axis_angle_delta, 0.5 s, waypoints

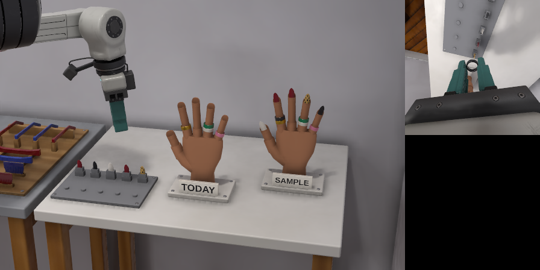R 868 77 151, 3 -10 -99, 87 50 -2, 22. Base. Camera -386 -508 711, 88 27 -39, 30 -95 0

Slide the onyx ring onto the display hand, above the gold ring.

position: 3.2 -12.3 8.6; rotation: -0.22 -0.11 -0.97 26.3; gripper: 1.2
base: 0.0 0.0 0.0
